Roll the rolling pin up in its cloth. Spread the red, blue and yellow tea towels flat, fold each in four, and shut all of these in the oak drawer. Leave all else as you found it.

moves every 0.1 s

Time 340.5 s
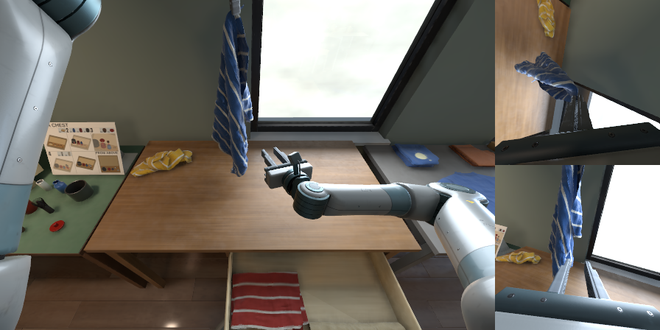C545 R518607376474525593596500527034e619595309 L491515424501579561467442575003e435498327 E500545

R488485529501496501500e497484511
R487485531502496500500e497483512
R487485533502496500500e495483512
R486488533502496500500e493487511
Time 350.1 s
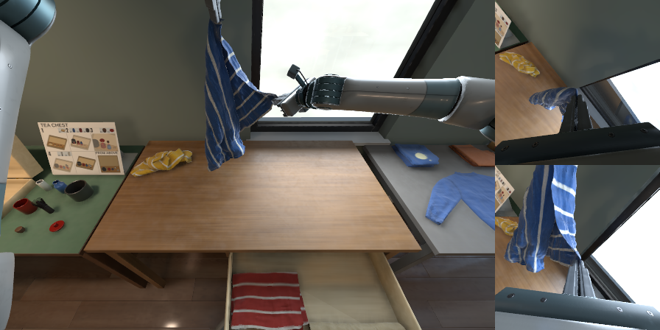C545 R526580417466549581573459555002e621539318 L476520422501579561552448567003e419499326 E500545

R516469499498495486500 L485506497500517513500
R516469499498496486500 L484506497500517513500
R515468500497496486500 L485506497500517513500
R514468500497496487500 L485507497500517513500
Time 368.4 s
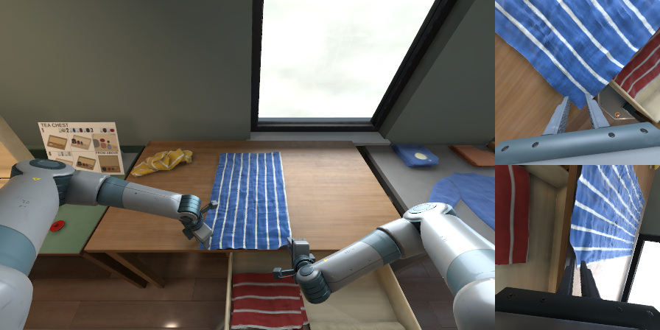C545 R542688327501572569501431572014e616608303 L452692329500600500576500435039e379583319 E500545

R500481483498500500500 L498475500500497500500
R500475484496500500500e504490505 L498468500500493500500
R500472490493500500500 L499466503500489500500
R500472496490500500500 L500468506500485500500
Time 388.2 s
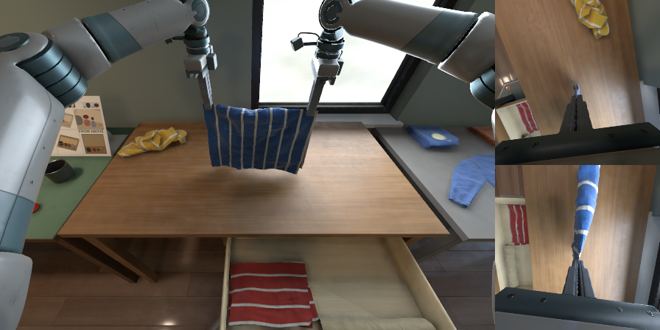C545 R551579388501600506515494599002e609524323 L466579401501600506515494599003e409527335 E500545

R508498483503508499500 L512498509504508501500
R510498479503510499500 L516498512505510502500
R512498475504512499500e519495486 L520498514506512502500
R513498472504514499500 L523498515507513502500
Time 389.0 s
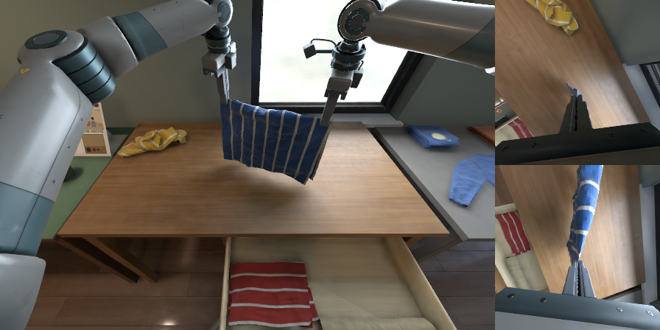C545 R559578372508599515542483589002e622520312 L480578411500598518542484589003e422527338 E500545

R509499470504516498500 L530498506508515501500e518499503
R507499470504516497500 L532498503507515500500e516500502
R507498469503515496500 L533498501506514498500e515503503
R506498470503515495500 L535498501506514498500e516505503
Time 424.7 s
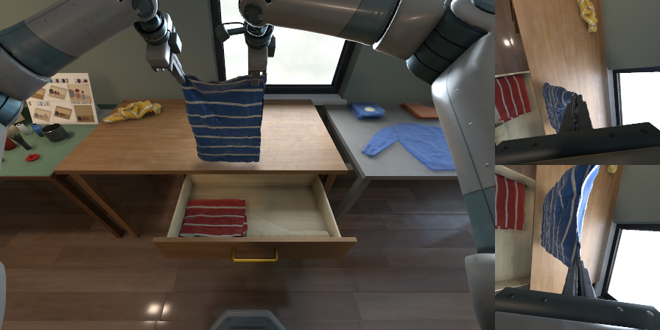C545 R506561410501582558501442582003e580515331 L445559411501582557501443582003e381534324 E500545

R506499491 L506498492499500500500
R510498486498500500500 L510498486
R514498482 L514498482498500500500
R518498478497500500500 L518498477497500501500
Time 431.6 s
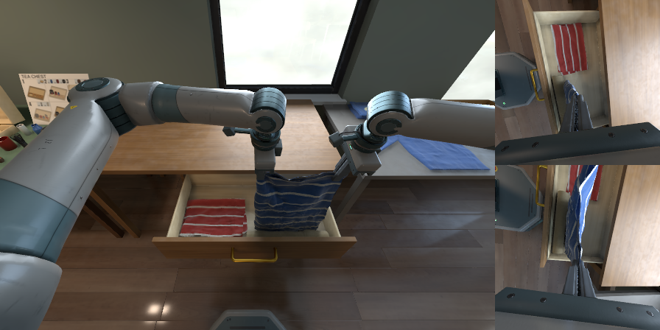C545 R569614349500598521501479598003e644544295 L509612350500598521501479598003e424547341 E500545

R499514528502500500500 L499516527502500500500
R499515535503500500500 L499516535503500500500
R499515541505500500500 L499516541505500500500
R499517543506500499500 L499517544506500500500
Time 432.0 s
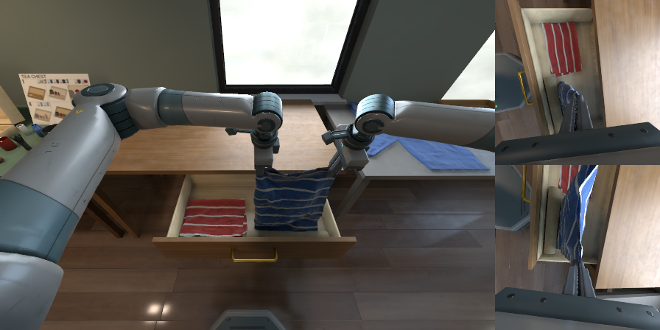C545 R570620360500597523501477597003e641546299 L509618361500597523501477597003e424550341 E500545

R499520543507500499500 L498520543507500500500
R499524540508500500500 L499524540508500500500
R499528538508500500500 L499528538508501499500
R499532534509500500500e490518510 L499533534508501499500e502514500
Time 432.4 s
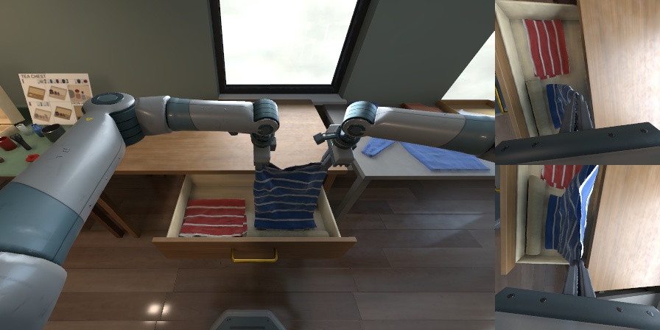C545 R570628375500595531501469595003e637552304 L509627376500595531501469595003e425555341 E500545

R499535531509500500500e490520510 L499536530509500500500e504522499
R499538527510500500500e492523507 L499538527510500500500e507525499
R499539524510500500500e493527505 L500539524510500500500
R499539519510500500500e493527504 L499538520510500500500
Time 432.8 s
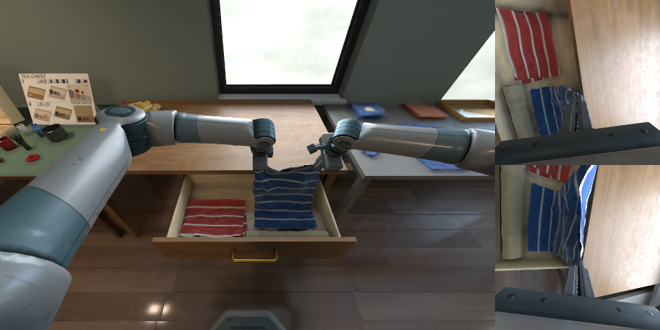C545 R570641385500591540501460591003e634559307 L509640386500591541501459591003e427562341 E500545

R499536515509500500500e494524503 L499536516509500500500
R499529510508500500500 L499529511508500499500
R499521507506500500500 L499522506506500499500
R499512503 L500512503
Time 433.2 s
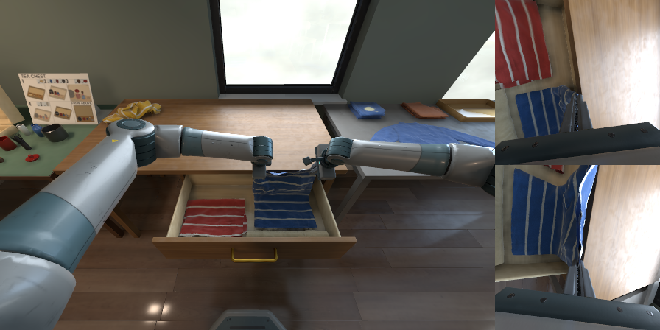C545 R570652390500587549501451587003e633566307 L509651391500587549501451587003e428570340 E500545

R499505501502500500500
hold
R499499499
hold
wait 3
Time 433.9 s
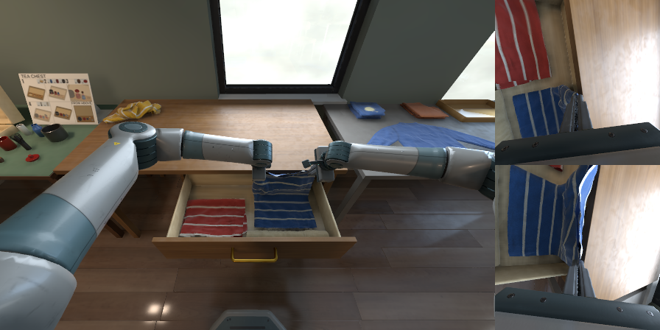C545 R570654390500587550501450587003e633567307 L509653391501587550501450587003e429571340 E500545

R499503500501500500500 L499504499501500500500
R499509501 L499510499
R499517501502500500500 L499519499502500500500
R499523501 L499525499
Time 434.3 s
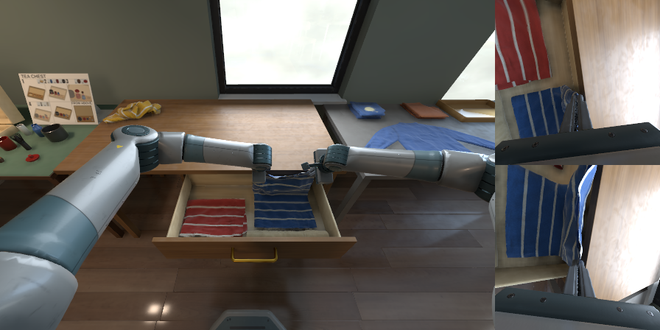C545 R570658391500586551501449586003e632569307 L509657392500586551501449586003e429573339 E500545

R499529499 L499531497
R500533495499500500500 L499533495499500500500
R500533487496500500500 L499534487496500500500
R500532480494500500500 L499532480494500500500e506515496
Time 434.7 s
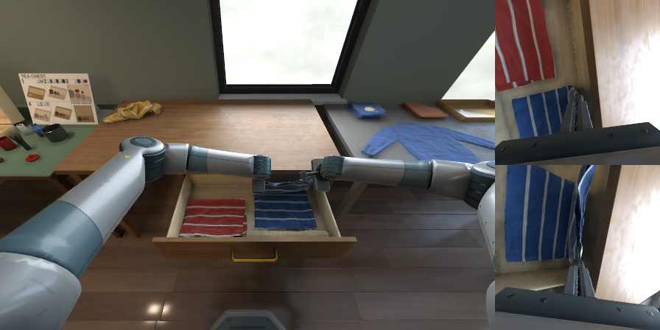C545 R570670389500587549501451587003e631575307 L509669389500587549501451587003e430581337 E500545

R499530474493500500500 L499530474493501500500e504514496
R499529472493500500500 L499528473493500500500
R499528471494500500500 L499528471493500500500
R499527471495500500500 L499527471495500500500
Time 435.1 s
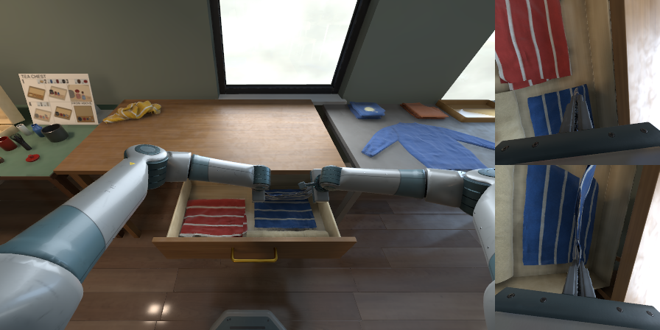C545 R570680380500591542501458591003e630580306 L509679380500591542501458591003e431586336 E500545

R499526471495500500500 L499527471495500500500
R499526472495500500500e498512497 L499527471496500500500
R499526474496500500500e497511498 L499528472496500500500
R499527476497500500500 L499528473497500500500
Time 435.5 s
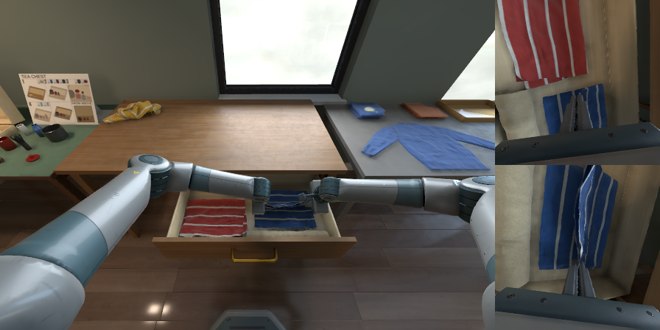C545 R570690371500593537501463593003e630584304 L509689371500593537501463593003e431593334 E500545

R499525479498500500500 L499527475497500500500
R499523481498500500500 L499525478
R499518485498500499500 L500520482
R499513488 L500515487499500499500
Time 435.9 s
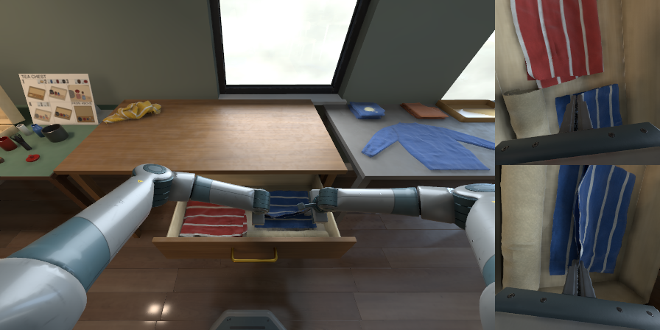C545 R569698365500594535501465594003e630588303 L509698364500594535501465594003e432599331 E500545

R499507493 L500508492
L499504496
R500500499
hold
hold
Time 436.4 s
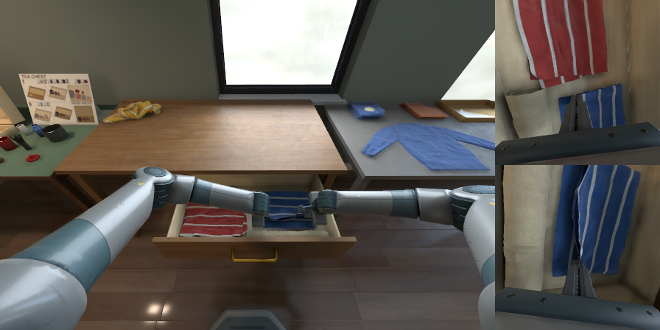C545 R570699364501594534501466594003e629590302 L509700362501594534501466594003e431601330 E500545

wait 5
R500499495 L499499493
R500499491 L499499487
L499500487
R499499495
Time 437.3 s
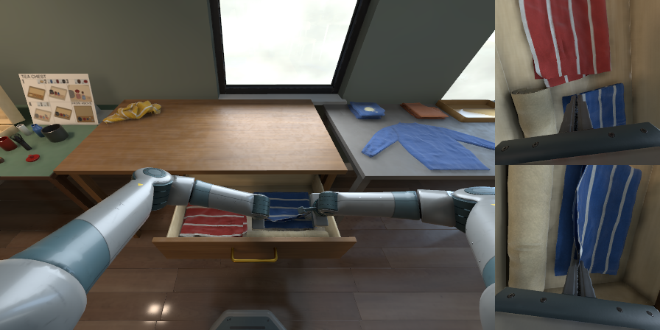C545 R570699362501594534501466594003e630590301 L509700359501594535501465594003e431601330 E500545

R499499498
hold
hold
hold
R499499499500500500523 L500499499500500500523
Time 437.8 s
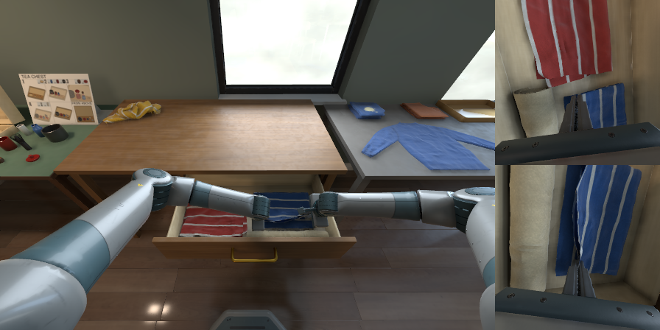C545 R570699362501594534501466594003e630590301 L509700359501594534501466594003e431602329 E500545

hold
hold
L499499499
hold
hold
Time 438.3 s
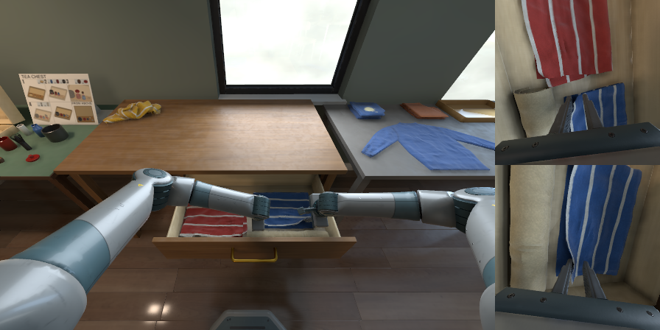C545 R570700362500594534501466594026e630590301 L509700359500594534501466594026e431602329 E500545

R500495496 L499495497
R500491493 L499491494e500494503
R500486488499500500500 L499486489499500500500
R499482484498500500500 L499482484498500500500
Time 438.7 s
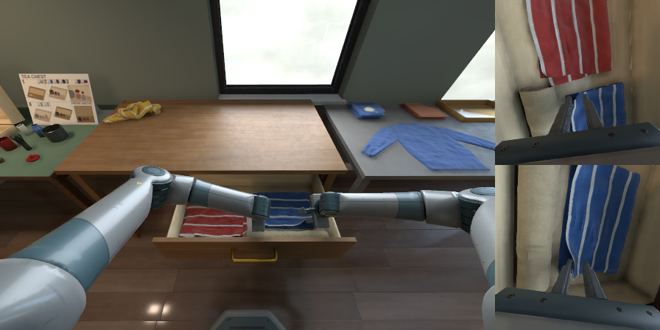C545 R570697359500594534501466594026e632589300 L509697357501594534501466594026e430600330 E500545

R500477480496500500500 L499477481496500500500
R499471479494500500500 L500472481494500500500
R499466481492500500500 L500467484492500500500
R499464484491500500500e507474504 L500464488491500500500
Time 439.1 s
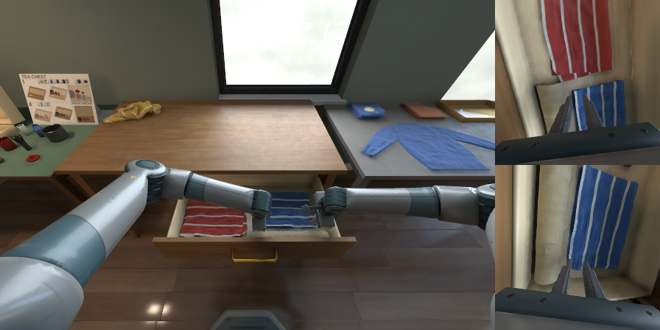C545 R570687353500596527501473596026e635583299 L509687351500596527501473596026e428596332 E500545

R499463488491500500500e505473506 L499462492491500500500
R500462491492500500500 L499462495492500500500
R499461493492500500500 L499461497493500501500
R499461494493500500500 L499462497493500500500e499474509
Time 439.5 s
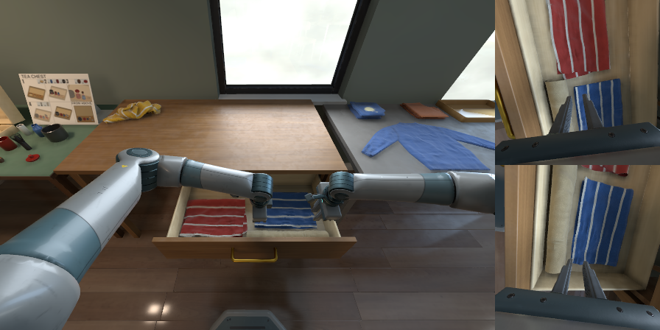C545 R570674350500598518501482598026e638574300 L509674349500598518501482598026e426588335 E500545

R499464495494500500500 L499465498494500500500e499476508
R499469496495500500500 L499469500494500500500e498480506
R499476497496500500500 L500475500
R499482498496500500500 L500481500497500500500
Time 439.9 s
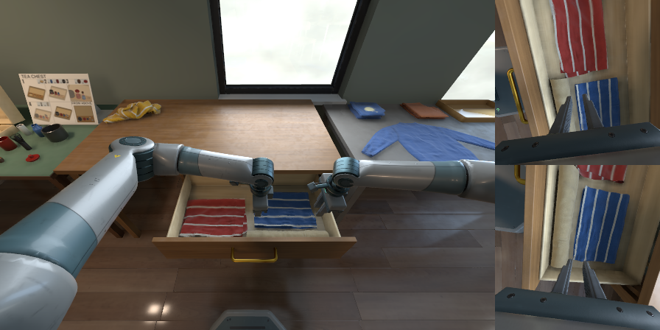C545 R570664349500599512501488599026e639568300 L509664349500599512501488599026e425580337 E500545

R500489499 L499489499
L499494499499500500500
L499498499
R499499499
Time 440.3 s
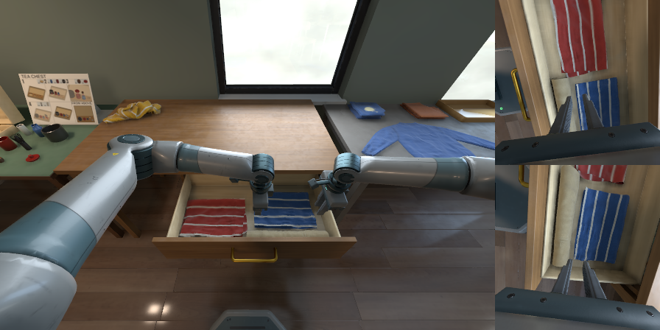C545 R570662349499599510502490599026e639566301 L509662349500599511501489599026e425579338 E500545

hold
hold
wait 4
R499493498500502499508 L495493500500498500516
R499486497499504500500 L489486502499496500500
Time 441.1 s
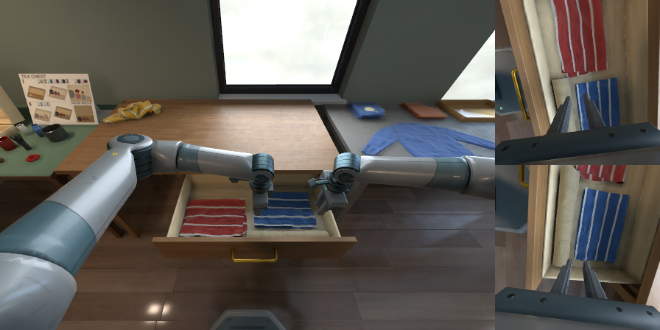C545 R570661348500599510503490599034e639566301 L508661349500599510500490599042e425579338 E500545

R499476496498507500500 L481476504498493499500
R499469495497509500500 L475470505497491499500
R499463495497510500500 L471464506497489499500
R498461495497511501500e501481501 L469461506496488500500
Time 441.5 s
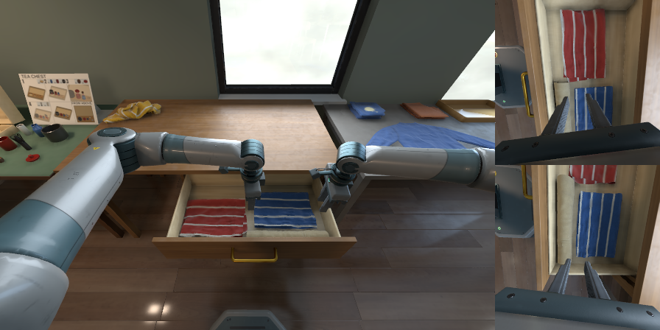C545 R570651347500600507513493599034e640562300 L500651352500600507489493599042e417574338 E500545

R499459495496512501500 L468459507496488500500
R499459494496513501500 L468459507496488500500
R499460494496512500500 L469461506496488499500
R499463495497511500500 L471463506497489499500
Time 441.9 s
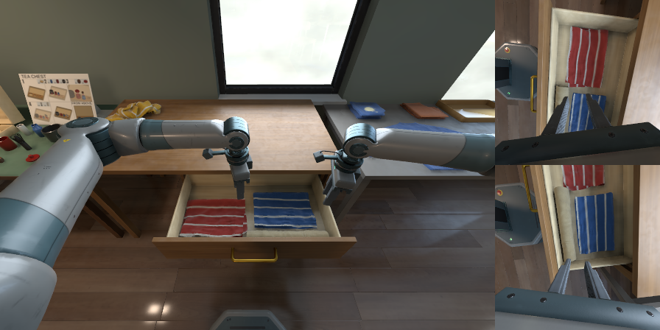C545 R570637345500600503528497596034e641556300 L489637354500600503475497597042e407566337 E500545

R499469496497509500500 L475469505497491500500e481481496
R500476496497507500500 L481476503498493500500e487485497
R500485497 L489486501e492491498
R500493498499502500500 L494493500
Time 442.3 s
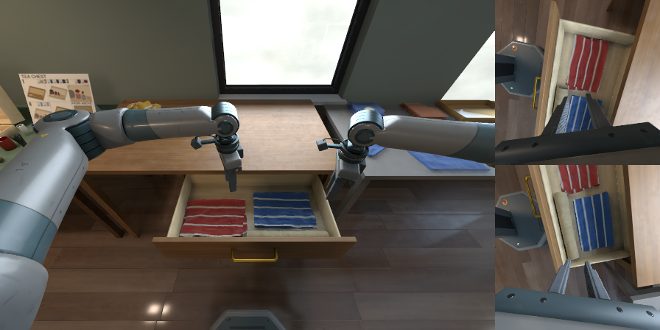C545 R570630345500600500535500594034e641552300 L484630356500600500467500595042e401561335 E500545

hold
hold
hold
B501502500
B504506500
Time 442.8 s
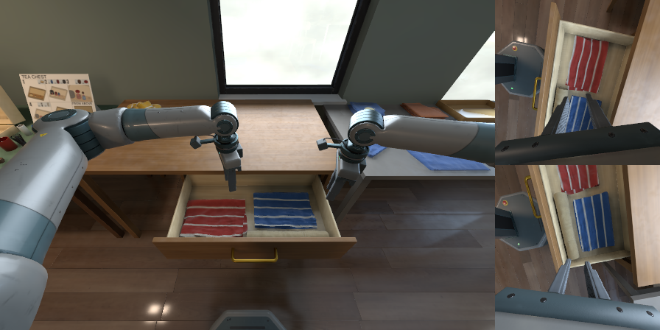C545 R570630345500600500535500594034e641552300 L483630356500600500467500594042e401560335 E500545

B509513500
B514520500
B518527499
B522532499
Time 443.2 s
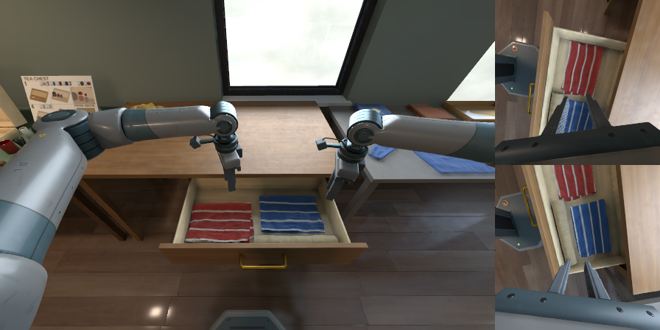C545 R569630345500600500535500594034e642552299 L483630356500600500467500594042e402561334 E500545

L499499499 B526538499
B530543500
B533547499
R498499500 B535551499
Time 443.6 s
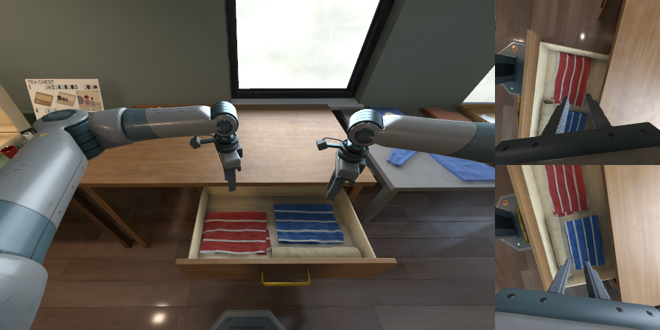C545 R569630345500600500535500594034e643552298 L483630356500600500467500595042e403561333 E500545

B537554499
B539556500
B540558500
B540558499
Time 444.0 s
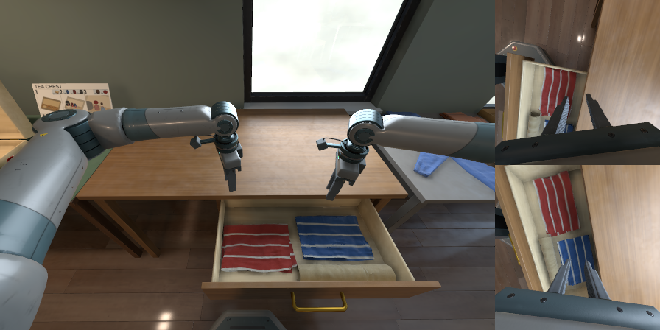C545 R569630345500600500535500594034e644552298 L483630356500600500467500595042e404560333 E500545

B540558499
B539557499
B538555499
B536552499
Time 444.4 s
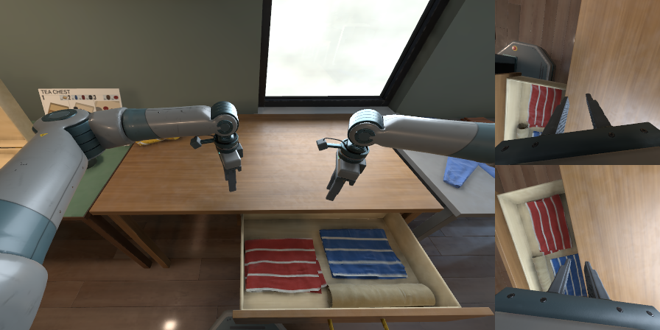C545 R570630345500600500535500594034e644552297 L483630356500600500467500595042e404560333 E500545

B534549500
B531545499
B528541499
B524535500
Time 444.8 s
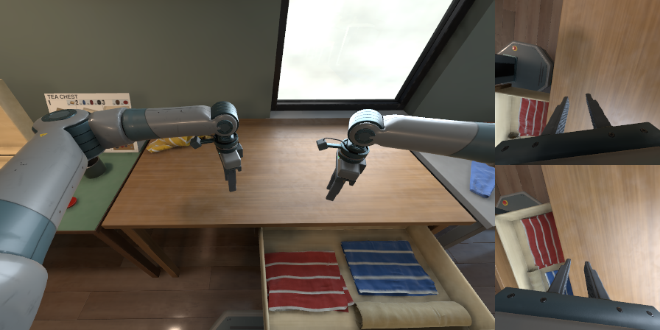C545 R570630344500600500535500594034e643552298 L484630356500600500467500595042e403560334 E500545

B520529500
B515523500
B511517499
B507509500
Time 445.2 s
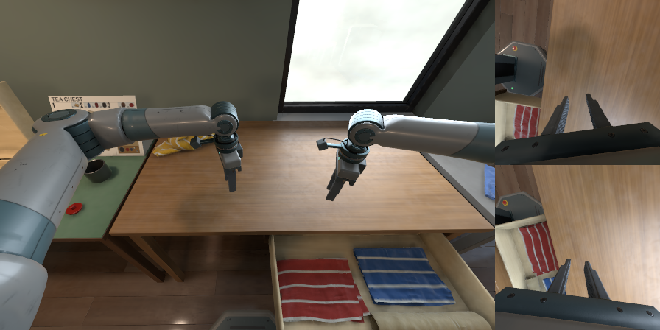C545 R570630344500600500535500594034e642552299 L484630356500600500467500595042e402560334 E500545

hold
hold
hold
hold
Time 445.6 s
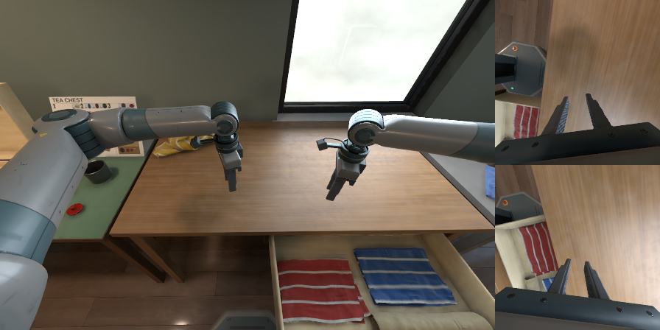C545 R569630345500600500535500594034e641552300 L483630356500600500467500595042e400560336 E500545

hold
hold
B504503500
B514508501
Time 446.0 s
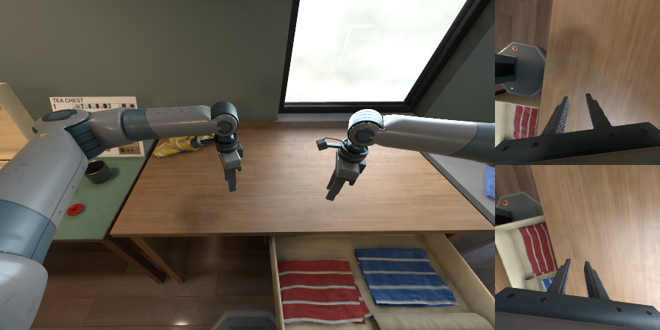C545 R569630345500600500535500594034e641552300 L483630356500600501467499595042e401561336 E500545

B526515502
B537522503
B543526503
B544526503
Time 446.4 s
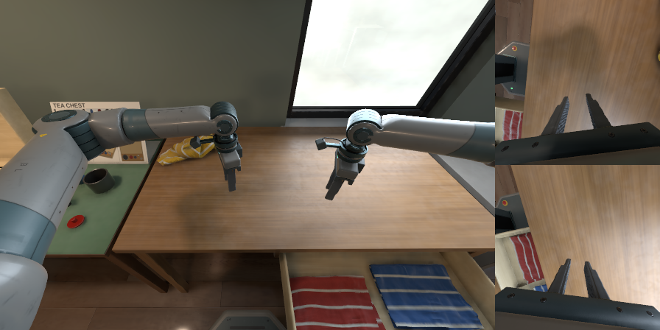C545 R569630345500600500535500594034e642552297 L483631356500600500467500594042e402561332 E500545

B540524503
B533520502
B523514501
B511506501
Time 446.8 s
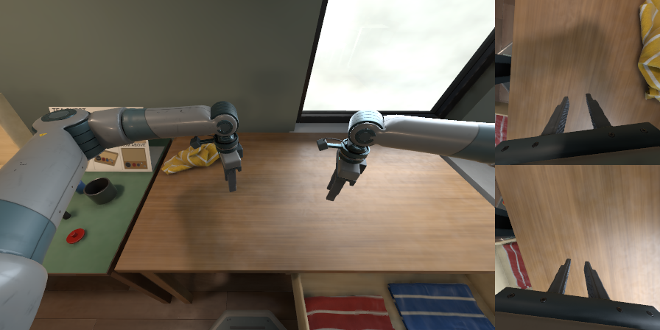C545 R570630344500600500535500594034e642552298 L484630355500600500467500595042e402560333 E500545

hold
hold
hold
hold
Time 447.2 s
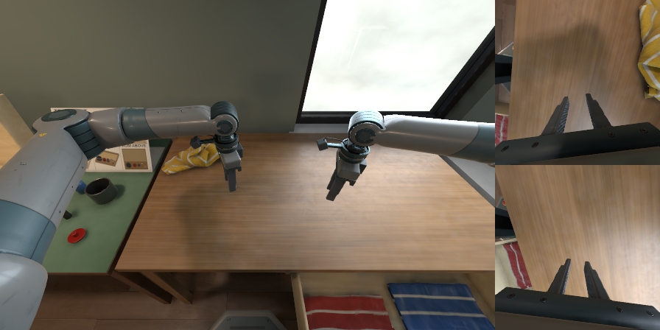C545 R570630345500600500535500594034e641552300 L483630356500600501467499595042e400560336 E500545

hold
hold
hold
hold
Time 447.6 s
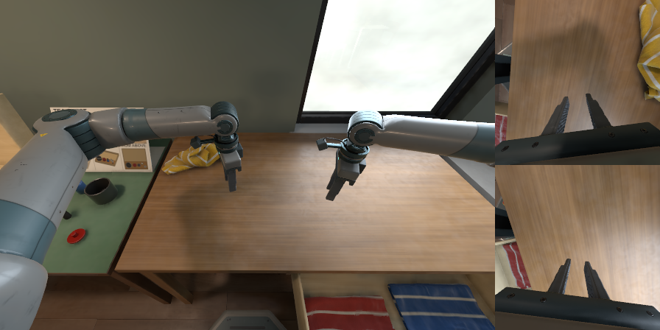C545 R570630345500600500535500594034e641552300 L483630356500600500467500595042e401560335 E500545

hold
hold
hold
L498498508501502500500
L498497518501503500500
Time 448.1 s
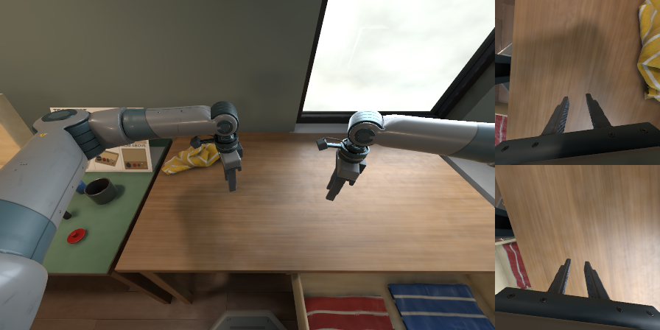C545 R570630345500600500535500594034e641552300 L483630356500600500468499595042e401560335 E500545

L497494532502506500500
L496493542503507500500
L496492551504509501500
L495492555505510501500
